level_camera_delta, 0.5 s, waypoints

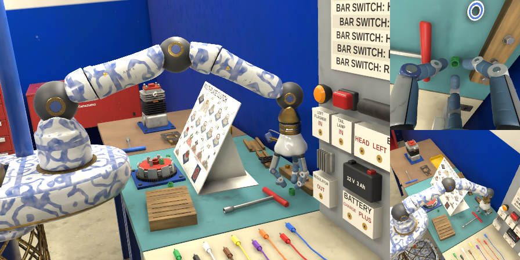R 231 515 1156, 0 100 0, 100 0 4, 28, tips 0 -22 146, 19 11 146, -18 10 146. Base. Camera 1355, -2 28 96, 100 9 0

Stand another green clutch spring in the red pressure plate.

R499519500499500499492t500504500i496498500m504498500 B500500500
